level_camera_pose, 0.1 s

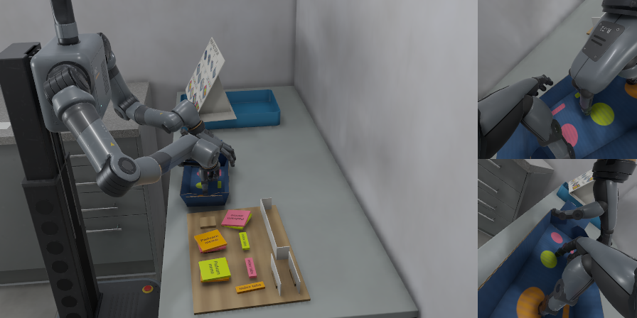R -135 894 1461, -1 100 2, 6 -2 100, 65, tips 17 -11 122, 28 98 126, 6 44 75, -13 40 67. L -130 858 1561, -14 99 0, -99 -14 -3, 96, tips 17 37 106, 32 -130 106, 6 -131 108, -20 -130 104. Base. Camera 909, -1 47 88, 100 3 0
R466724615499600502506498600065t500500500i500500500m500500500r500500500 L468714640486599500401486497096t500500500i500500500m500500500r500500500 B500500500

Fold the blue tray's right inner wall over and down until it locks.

R466728614498600501506499600050t499503500i499493501 L465714640489599500401489497096t500501500
